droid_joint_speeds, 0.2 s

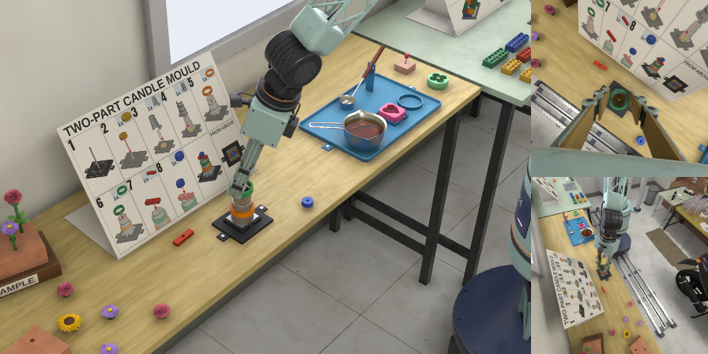R joints -20 33 106 -21 26 47, 827 234 130, 32 -5 -95, -15 -99 0, 49. Torso joints 23. Camera 658 1598 1253, 6 -77 -63, -100 -9 0

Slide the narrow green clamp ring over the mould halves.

[0.07, -0.01, 0.07, 0.32, -0.19, -0.96, 0.77, 0.000]
